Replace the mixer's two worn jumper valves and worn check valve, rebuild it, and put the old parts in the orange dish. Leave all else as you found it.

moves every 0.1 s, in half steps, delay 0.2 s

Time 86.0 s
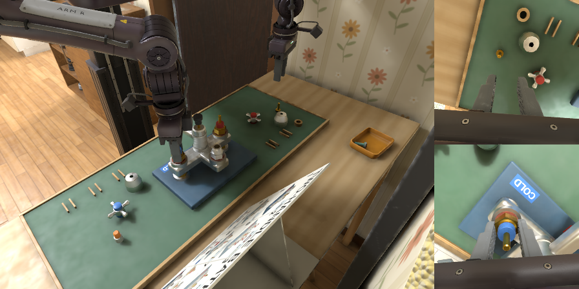C541 R471622375500600500508500600030e403526360 L545610448500600500450500414028e542504514

R496496501500586500500e505508504
R496496501500562500500 L496498501
R497496501500534500500
hold
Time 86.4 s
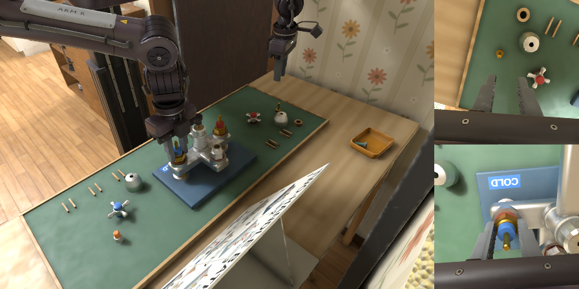C541 R471622375500600500575500566034e403527360 L545609448500600500450500414028e542504514

hold
hold
hold
hold
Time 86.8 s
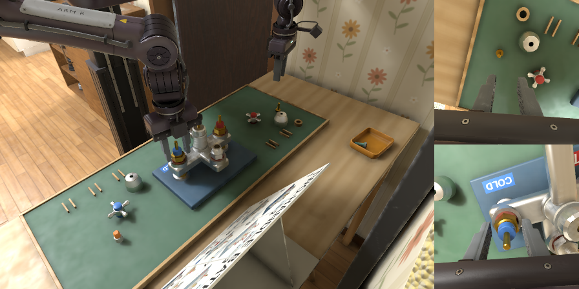C541 R471621375500600500584500554042e403528360 L545609448500600500449500414028e542504514

R496500501500484500500
R496500501500464500500
R497498501500436500500
R499498502500412500500
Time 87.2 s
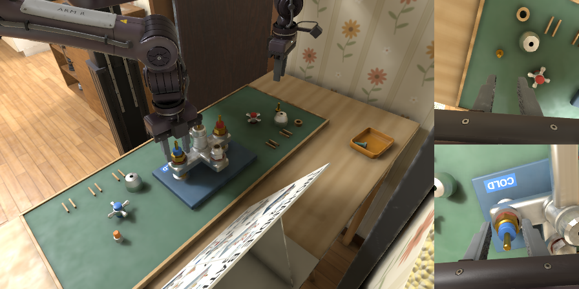C541 R471621375500600500579500562042e403528360 L545609448500600500450500414028e542505514

R497498501500402500500e513476498
R496498501500400500500
R498498499500400500500
R498500499502400501500e516472502
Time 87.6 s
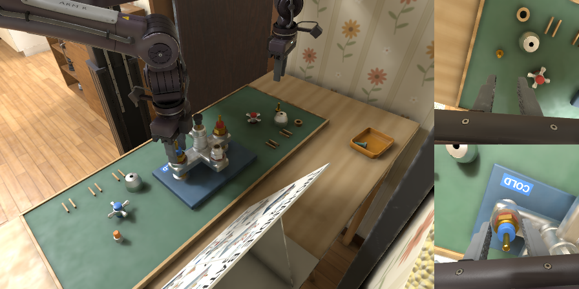C541 R471621375500600500523501597042e405524360 L545610448500600500450500414028e542505514

R497500501500400500500
R498498499501398498500
R497498501500398500500
R497498501500400500500e521474505
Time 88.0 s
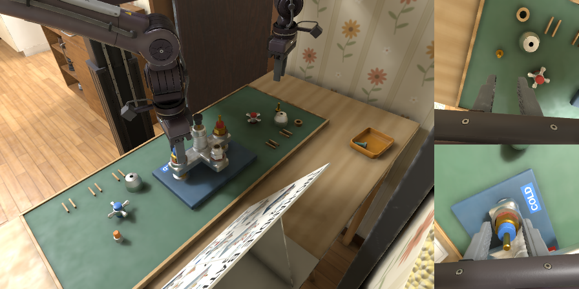C541 R471622375500600500448500586042e407518360 L545609448500600500450500414028e542504514

R496498501500400500500
R496498499500400500500
R497498501500400500500e522468510
R497498501501400498500
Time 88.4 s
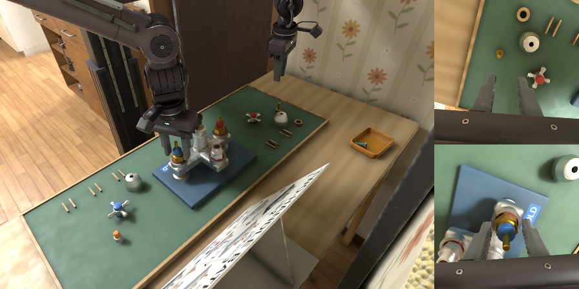C541 R471621375500600500403500524042e410512360 L545610449500600500450500414028e542505514

R497498501501400498500
R497498501500400500500e514484507
R497498501500400500500e511494506
R498500499500400500500e504504501
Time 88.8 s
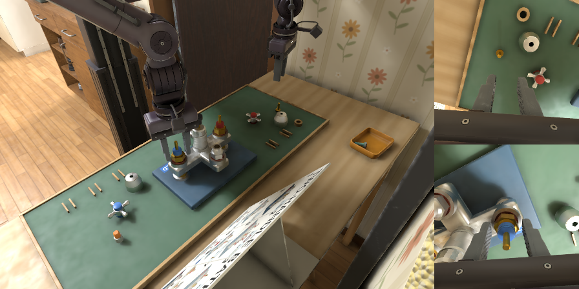C541 R471621375500600500414500449042e414505362 L545609448500600500450500414028e542505514

R498498499500400500500e502506501
R496498499500400500500e502502501
R496498501500400500500e502502501
R497498501500400500500e504500501
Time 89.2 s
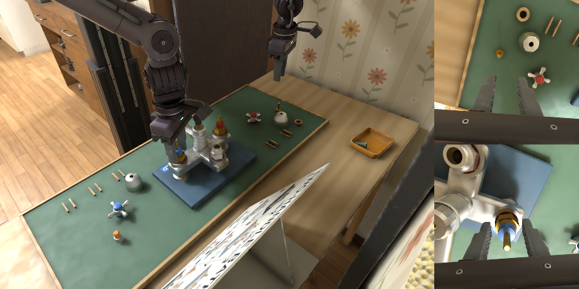C541 R471621375500600500474500403042e415505362 L545610448500600500449500414028e542504514

R497498501500398500500e504500501
R498500499500398500500e504500501
R498500499500400500500e502506501
R497498501502404501460
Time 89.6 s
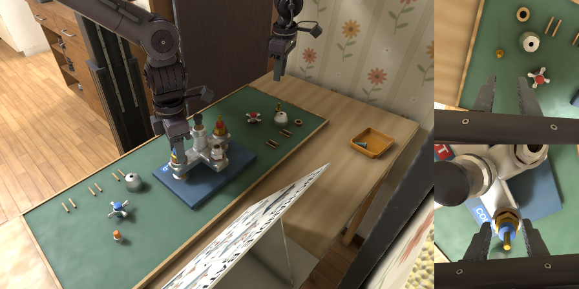C541 R471621375500600500550500413042e415504362 L545609448500600500450500414028e542504514

R496498501502420501500
R497498501501442498500
R497498501501470498500
hold
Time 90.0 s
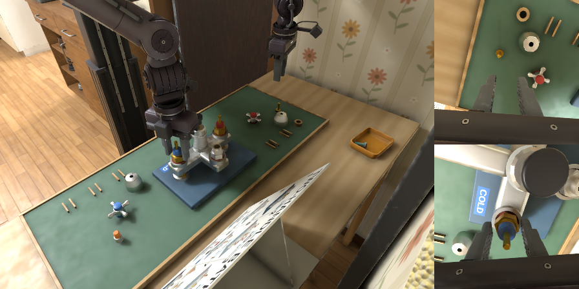C541 R471621375500600500593500462032e416502363 L545609448500600500450500414028e542505514

R497498501500500500500
R497498501500500500500
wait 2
R497498501500546500500
R497498501500592500500
